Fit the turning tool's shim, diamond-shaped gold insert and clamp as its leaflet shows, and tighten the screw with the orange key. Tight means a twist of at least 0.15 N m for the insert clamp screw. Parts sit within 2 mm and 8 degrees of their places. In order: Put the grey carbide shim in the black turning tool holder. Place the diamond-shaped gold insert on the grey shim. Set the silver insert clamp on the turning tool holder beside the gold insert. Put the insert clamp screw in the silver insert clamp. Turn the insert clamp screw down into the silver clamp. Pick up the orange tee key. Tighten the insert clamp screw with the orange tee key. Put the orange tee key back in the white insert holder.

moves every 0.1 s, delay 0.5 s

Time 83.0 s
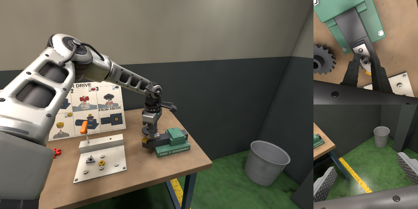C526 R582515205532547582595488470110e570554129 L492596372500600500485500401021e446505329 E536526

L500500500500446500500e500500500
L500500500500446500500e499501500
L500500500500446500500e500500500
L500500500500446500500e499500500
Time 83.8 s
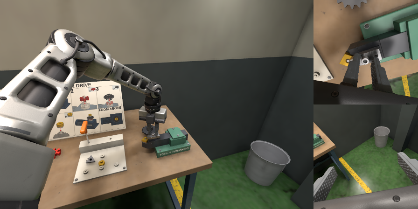C526 R582515205532547582595488470110e571554129 L492596372500600500600500495021e446505329 E536526

L500500500500446500500e500501501
L500500500500447500500e500500500
L500500500500454500500
L500500500500463500500
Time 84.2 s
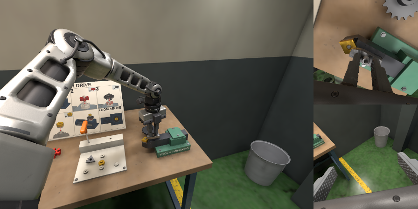C526 R582515205532547582595488470110e571554129 L492596372500600500577500563021e446505329 E536526

L500500500500479500500
L500500500
hold
hold
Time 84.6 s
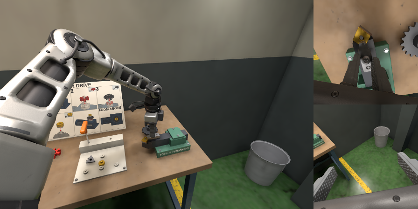C526 R582515205532547582595488470110e570554129 L492596372500600500506500600021e446504329 E536526

L500500500500500500487
hold
hold
hold
